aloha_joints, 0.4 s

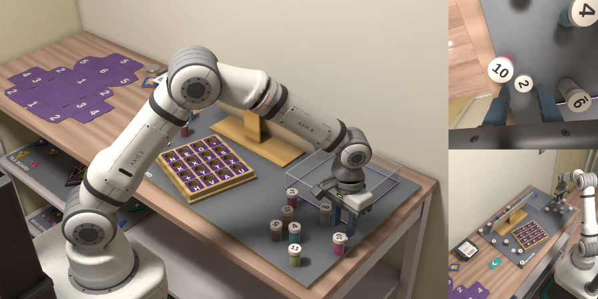R joints 42 33 95 0 53 -32, 480 -375 55, -1 1 -100, 17 99 1, 35. Torso joints 434. Base. Camera -397 -885 996, 57 58 -58, 68 -73 -5
[0.728, 0.581, 1.657, 0.000, 0.917, -0.560, 0.32, 0.434, 0.000, 0.000, 0.000]

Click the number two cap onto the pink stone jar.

[0.728, 0.593, 1.668, 0.000, 0.887, -0.560, 0.32, 0.434, 0.000, 0.000, 0.000]
